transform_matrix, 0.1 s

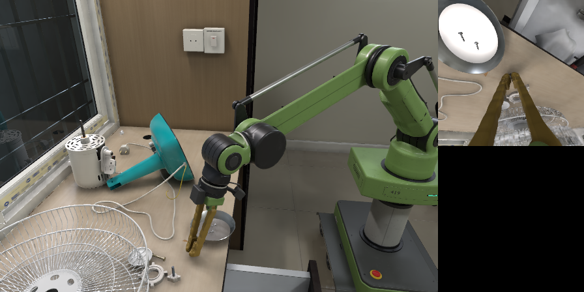R 707 -783 31, 22 -26 -94, 76 65 0, 2. Camera 1252 -644 606, -88 -12 -46, -13 99 0
matrix: -0.606 0.764 0.222 0.707 0.719 0.646 -0.258 -0.783 -0.340 0.003 -0.940 0.031; gripper: 0.002

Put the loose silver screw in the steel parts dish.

matrix: -0.600 0.769 0.219 0.694 0.724 0.639 -0.261 -0.775 -0.341 0.002 -0.940 0.063; gripper: 0.000
